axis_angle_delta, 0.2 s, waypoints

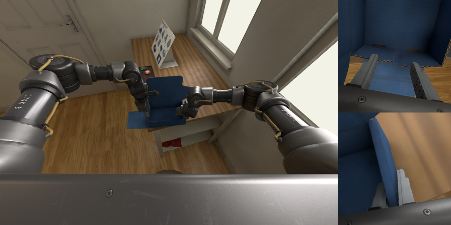R 553 -95 825, 49 4 -87, 5 -100 -2, 11. L 527 137 881, 1 -9 -100, -100 -2 -1, 55. Base. Head 0 56. Camera 117 -1 1468, 56 0 -83, 0 -100 0

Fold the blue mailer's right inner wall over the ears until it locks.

right position: 0.3 0.0 -1.6; rotation: -0.64 -0.18 -0.75 1.5; gripper: 0.9
left position: -0.1 0.1 -0.8; rotation: 0.13 0.99 -0.05 0.9; gripper: 5.6
base: 0.0 0.0 0.0
